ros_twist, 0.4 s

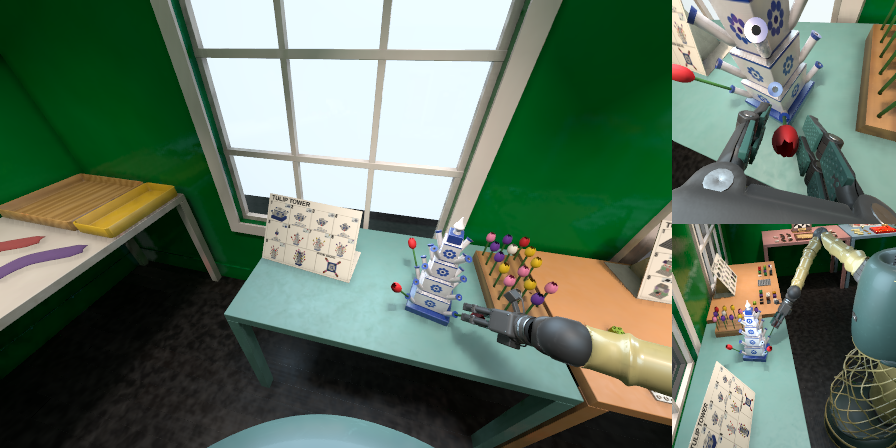R 606 -266 165, 59 35 -73, 14 -93 -34, 44. Base. Camera 135 23 792, 76 21 -61, 27 -96 0

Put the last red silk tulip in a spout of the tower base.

twist: {linear: {x: -0.012, y: -0.077, z: 0.128}, angular: {x: -0.01, y: 0.04, z: 0.00}}
gripper: {position: 0.044}
cmd_vel: {linear: {x: 0.000, y: 0.000}, angular: {z: 0.000}}
